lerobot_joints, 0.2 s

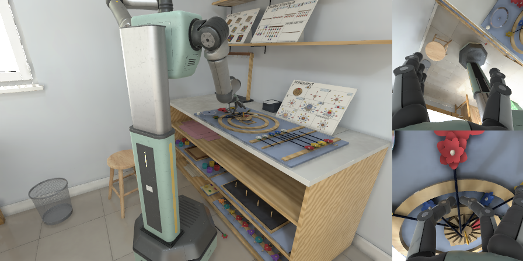R joints 26 -2 -11 72 -36 -93 75, 611 -118 839, 12 -6 -99, 87 -47 13, 6, tips 0 -13 145, 23 102 129, 0 11 147, -23 103 129. L joints 162 52 -139 121 -84 39 -127, 411 331 1264, 0 0 -100, 0 -100 0, 126, tips 0 76 145, 23 -74 147, 0 -74 147, -23 -74 147. Torso joints 838. Base. Camera -782 -695 1308, 77 50 -38, 54 -84 -2
{"right_j1.pos": 26.2, "right_j2.pos": -2.1, "right_j3.pos": -11.0, "right_j4.pos": 72.2, "right_j5.pos": -35.6, "right_j6.pos": -92.8, "right_j7.pos": 74.9, "right_grip.pos": 5, "right_thumb_x.pos": 0.0, "right_thumb_y.pos": -12.9, "right_thumb_z.pos": 145.1, "right_index_x.pos": 23.0, "right_index_y.pos": 102.5, "right_index_z.pos": 128.9, "right_middle_x.pos": 0.0, "right_middle_y.pos": 10.7, "right_middle_z.pos": 146.6, "right_ring_x.pos": -23.0, "right_ring_y.pos": 102.8, "right_ring_z.pos": 128.6, "left_j1.pos": 161.6, "left_j2.pos": 52.1, "left_j3.pos": -138.8, "left_j4.pos": 121.3, "left_j5.pos": -83.7, "left_j6.pos": 39.1, "left_j7.pos": -126.7, "left_grip.pos": 100, "left_thumb_x.pos": 0.0, "left_thumb_y.pos": 75.7, "left_thumb_z.pos": 144.9, "left_index_x.pos": 23.0, "left_index_y.pos": -74.0, "left_index_z.pos": 146.6, "left_middle_x.pos": 0.0, "left_middle_y.pos": -74.0, "left_middle_z.pos": 146.6, "left_ring_x.pos": -23.0, "left_ring_y.pos": -74.0, "left_ring_z.pos": 146.6, "t1.pos": 837.8, "forward.pos": 0.0, "left.pos": 0.0, "turn_left.pos": 0.0}

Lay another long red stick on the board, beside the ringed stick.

{"right_j1.pos": 26.3, "right_j2.pos": -2.2, "right_j3.pos": -11.1, "right_j4.pos": 72.3, "right_j5.pos": -35.5, "right_j6.pos": -92.9, "right_j7.pos": 75.1, "right_grip.pos": 0, "right_thumb_x.pos": 0.0, "right_thumb_y.pos": -7.9, "right_thumb_z.pos": 145.1, "right_index_x.pos": 23.0, "right_index_y.pos": 102.5, "right_index_z.pos": 128.8, "right_middle_x.pos": 0.0, "right_middle_y.pos": 5.6, "right_middle_z.pos": 146.6, "right_ring_x.pos": -23.0, "right_ring_y.pos": 102.8, "right_ring_z.pos": 128.6, "left_j1.pos": 161.6, "left_j2.pos": 52.1, "left_j3.pos": -138.8, "left_j4.pos": 121.3, "left_j5.pos": -83.8, "left_j6.pos": 39.1, "left_j7.pos": -126.7, "left_grip.pos": 100, "left_thumb_x.pos": 0.0, "left_thumb_y.pos": 75.7, "left_thumb_z.pos": 144.9, "left_index_x.pos": 23.0, "left_index_y.pos": -74.0, "left_index_z.pos": 146.6, "left_middle_x.pos": 0.0, "left_middle_y.pos": -74.0, "left_middle_z.pos": 146.6, "left_ring_x.pos": -23.0, "left_ring_y.pos": -74.0, "left_ring_z.pos": 146.6, "t1.pos": 837.8, "forward.pos": 0.0, "left.pos": 0.0, "turn_left.pos": 0.0}
